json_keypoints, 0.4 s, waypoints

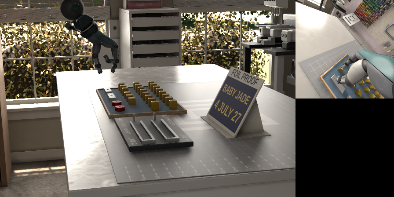R 203 -537 86, 0 0 -100, 23 -97 0, 17, tips 15 24 124, 15 69 126, 6 43 75. Base. Camera -1440 -342 348, 96 -19 -22, -20 -98 -2
{"arm": {"points": [202.6, -537.1, 206.1, 198.7, -518.9, 86.2, 207.0, -554.6, 86.1], "thumb": [15.2, 24.5, 124.4], "index": [15.3, 69.0, 125.6], "middle": [6.3, 43.3, 74.5]}, "base": [0.0, 0.0, 0.000]}

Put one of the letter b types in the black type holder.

{"arm": {"points": [74.0, -645.7, 203.4, 74.2, -627.2, 83.4, 74.2, -663.9, 83.4], "thumb": [15.3, 24.2, 124.4], "index": [15.6, 69.0, 125.3], "middle": [6.3, 43.3, 74.6]}, "base": [-0.1, 0.0, 0.000]}
